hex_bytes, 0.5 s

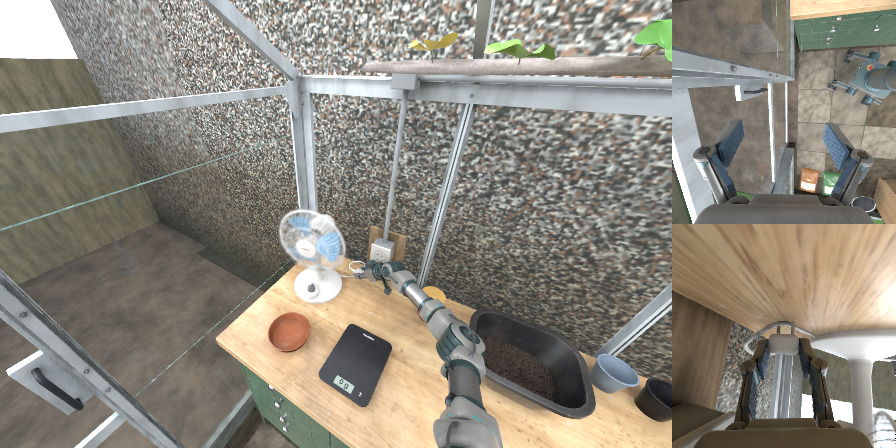R 109 775 782, -46 65 61, -72 12 -68, 37. L -558 334 174, -4 96 29, 81 20 -55, 96. Base. Head -33 33. Camera 821, 0 55 83, 100 0 0

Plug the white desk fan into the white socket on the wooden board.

7C489864B78E942491B65800800800800800800000800800800800800
